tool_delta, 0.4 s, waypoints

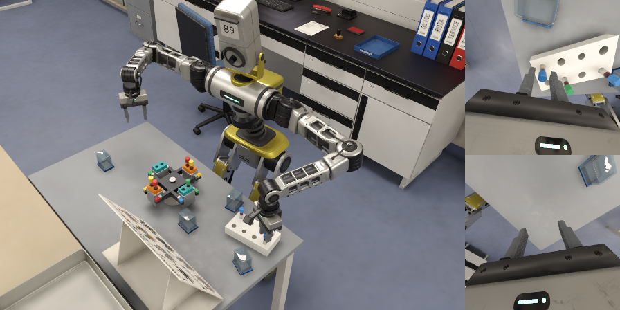R -393 1029 1467, 0 100 0, -95 0 -30, 62. L 132 1120 917, 1 100 0, -42 0 91, 30. Base. Camera 1202, 1 64 77, 100 -2 0

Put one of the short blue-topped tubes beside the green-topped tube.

R500500500 L501500500500501500482 B500500500
